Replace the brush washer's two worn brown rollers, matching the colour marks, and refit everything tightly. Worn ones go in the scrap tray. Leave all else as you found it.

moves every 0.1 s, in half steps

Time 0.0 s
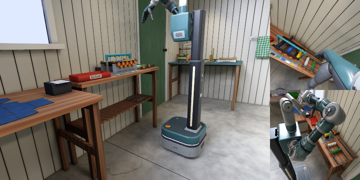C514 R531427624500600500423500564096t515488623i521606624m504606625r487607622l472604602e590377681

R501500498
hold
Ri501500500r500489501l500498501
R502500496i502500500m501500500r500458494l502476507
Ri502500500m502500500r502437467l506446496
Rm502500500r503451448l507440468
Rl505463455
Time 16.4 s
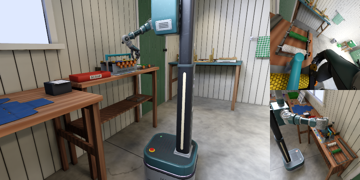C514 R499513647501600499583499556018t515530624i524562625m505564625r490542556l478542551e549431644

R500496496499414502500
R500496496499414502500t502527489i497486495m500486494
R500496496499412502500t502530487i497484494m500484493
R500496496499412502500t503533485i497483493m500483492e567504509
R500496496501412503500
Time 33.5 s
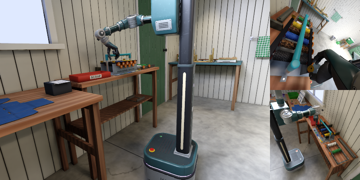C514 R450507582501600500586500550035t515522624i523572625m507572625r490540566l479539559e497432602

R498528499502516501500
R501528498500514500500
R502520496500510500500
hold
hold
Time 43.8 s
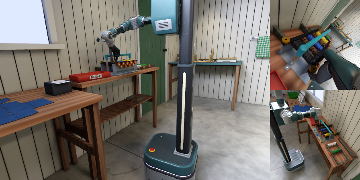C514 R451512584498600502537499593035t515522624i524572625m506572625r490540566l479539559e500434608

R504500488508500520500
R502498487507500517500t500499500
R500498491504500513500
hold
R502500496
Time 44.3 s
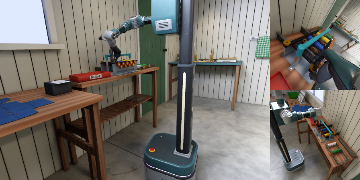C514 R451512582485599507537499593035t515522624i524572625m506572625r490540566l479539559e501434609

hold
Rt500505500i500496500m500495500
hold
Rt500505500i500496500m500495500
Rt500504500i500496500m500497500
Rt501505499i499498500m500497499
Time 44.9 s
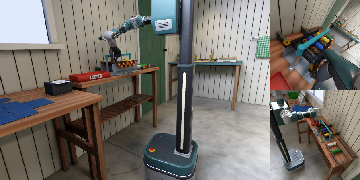C514 R451512582485599507537499593024t515527624i524567625m506567626r490540566l479539559e501434609

Rt502517495i499493498m500492497r500501498l500501498
Rt502518494i499493498m500491496r500500497l501500497
Rt501511496i499495498m500493497r500500497l501500497
Rt501512496i499494498m499492497r500500497l501501497
Rt501514496i499493498m499491497r500500497l501500497
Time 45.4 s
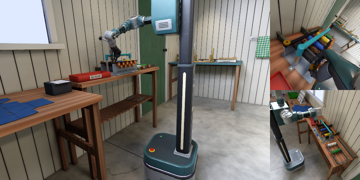C514 R451512582485599507537499593020t516530623i524566624m506565625r490540562l479539556e501434609

Rt501517495i499492498r500500497l500500498
Rt501518494m500491496r500501497l500500498
Rt501518494i499491498m500490496r500501497l500501498
R501496498502496501500t500516495i499492498m500490497l500501498
R501492498502488501500t500515496m500491497r500501498
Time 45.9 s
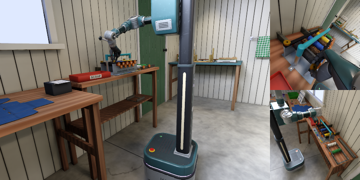C514 R451511582485599507536499593019t515531623i524565625m505565625r490541558l479540552e501433609

R501486498500482500500t500514496i498493498m501492497l500501499
R504484497500480500500t501512497i499495499r500501499
R511482492t501510497i499496499m500494498r499501499l500501499
R522484484500504500500t500508498i499497499m500495498r499501499
R530488477500520500500t500507498
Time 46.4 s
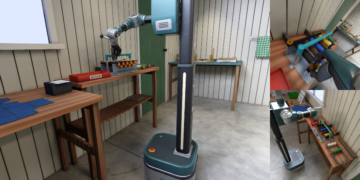C514 R453508581484599505527499596020t515530624i524565625m506565625r490542556l478542551e502430611

R532496476500532500500t500508498
R533504474500538500500t500509498r500501500e488508483
R532508476501540498500t501512497i499495499m500493498e485500477
R528526480501534498500t501513497e485508477
R518560487500524500500
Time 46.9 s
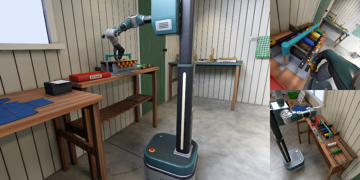C514 R460509577486599510553499585020t515530624i524565625m506565625r490543556l478542551e499432607

R507592495500514500500t500511497
R497604501t500508498i499497499m500495498
R494596504t500505498i500498499m500496498e497570483
R493572505t500504499i500499500m500497499e500558487
R496544503t500504499r500499501l501500501
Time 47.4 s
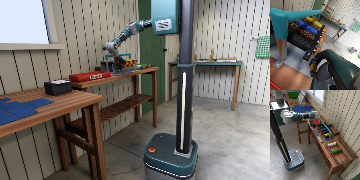C514 R460533577487599511560498580021t514529624i524565625m506565625r490543556l478542551e498447602

R499518502t500508498i499496499m500495498
R500502500500500500500t501512497i499494498m500493497
Rt501511497r500501499
Rt501512497i499495499m500493498
R499502497t501513497i499495499l500500499
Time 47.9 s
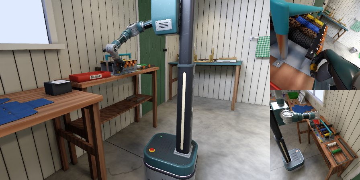C514 R460535577487599511560499580020t514529624i524565625m506565625r490543556l479542552e498449602

R499508497499500497500m500493498
R500514496497500496500t501512497
R502516496496500496500t501508498i499496499m500494498
R501512498t501506498i499497499m500496498
Rt500504499i500498500m500496499r500500501l500500501
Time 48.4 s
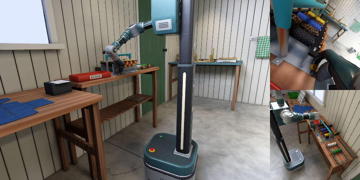C514 R459539577490599509560499580021t515529624i524565625m506565625r490543556l478542551e498451601

Rt500503499i500499500m500497499r500499502l501499502
Rt500506499i500498500m500496499
R501500498501500498500
Rt500505499m500497499
Rt500504499i499499499
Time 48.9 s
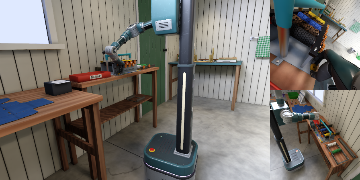C514 R459539577491599509560498580021t515529624i524565625m506565625r490542558l479541553e498451601

Rt500502500i500499500m500499500
Rt500501500i500500501m500499500
Rt500499500i500501500m500501500
Rt500499500i500502500m500502500
Rt500498500i500503500m500503500
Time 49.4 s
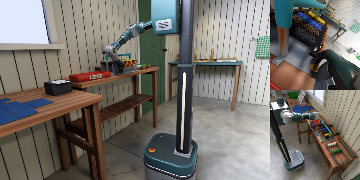C514 R459539577491599509560498580025t514527625i524567626m506567626r490542558l479541553e498451601

Rt500497500i500503500m500503500
Rt500493500i500506500m500507500r500500502l500499502
Rm500505500r500500503
Rt501496500r500500504l500499505
hold
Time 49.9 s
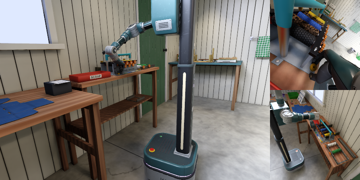C514 R459539577491599509560498580038t515520625i524573626m506573626r490542562l478539556e498451601

Rr500500502l500500504
Rr500500502
R502488496
R504472496
R505450494r500499501
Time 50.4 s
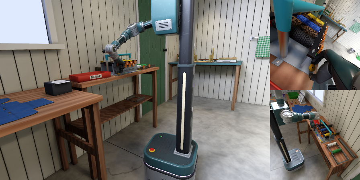C514 R460535577491599509560498580038t515520625i524573626m506573626r490542564l478539559e498450602

R511432492
R511414492r500499501
R508400493r500499501
R505394498500496500500
R505396507500488500500e512418520
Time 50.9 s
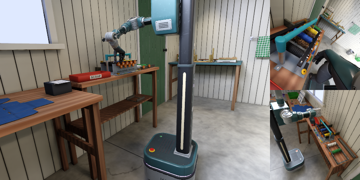C514 R462511576490599509558499581038t515520625i524574626m506573626r490540566l478539559e499436607

R512420517498480499500t500502500i500498500m500498500e517416520
R515458528499470497500t501513498i499493499m500493498r500500499l501500499
R519486534497464496500t500503500i500497500m500497500r500500501l501500500
R518498536499462497500t500509498i499495499m500495499r500500499
R518496536499462497500t499497500i500501500m500501500r500500501
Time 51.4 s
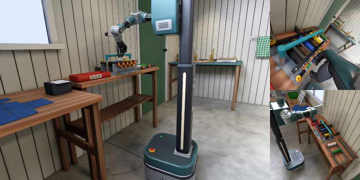C514 R466503584490599504533499595024t515529623i523568625m506567625r490540565l479539559e506423615

R517498533500462496500i500501500m500501500
R516496535499462497500t500496501
R516498535499462497500t500498501
R518496536499462497500
R519496534502462496500
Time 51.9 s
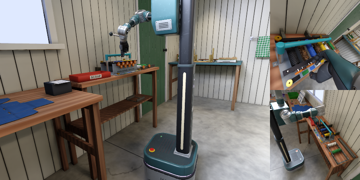C514 R470503594493600500499500600030t515524624i523569625m506569625r490540566l479539559e516418625

R517496533502462496500
R517496533502464496500
R517496533501464498500
R519496534501462498500
R517498533501462498500
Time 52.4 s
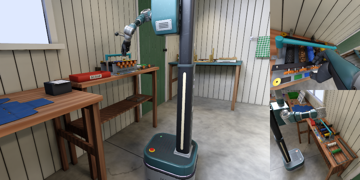C514 R474502603496600499466499594030t515524625i523569625m506569625r490540566l479539559e530415634

R517496533502462496500e570508538
R517496533502462496500e579522540
R516496535503462499500e586530539
R517496533503462499500e587532533
R517496533504462497500e588534529
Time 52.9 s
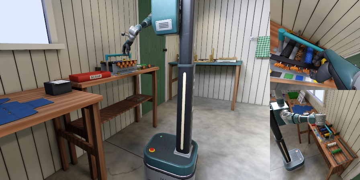C514 R479502613499600500437499577030t515524625i523569625m506569625r490540566l479539559e550419643

R516502535504462497500e587528524
R512512538503464499500e578528515
R507526530503472499500e557534511
R498536521501484498500e524534505
R493532510500494500500
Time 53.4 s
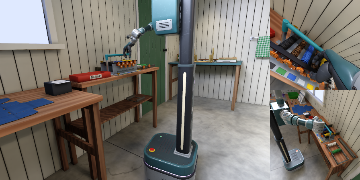C514 R480507621501600501420500560030t515524625i523569625m506569625r490540566l479539559e565427647

R495518502
R499504497
hold
hold
R501516498
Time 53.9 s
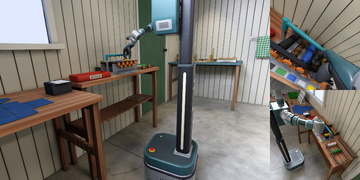C514 R480509621500600501420500560030t515524625i523569625m506569625r490540566l479539559e565428647

R499534497
R500540496
R502534496
R501520498
hold
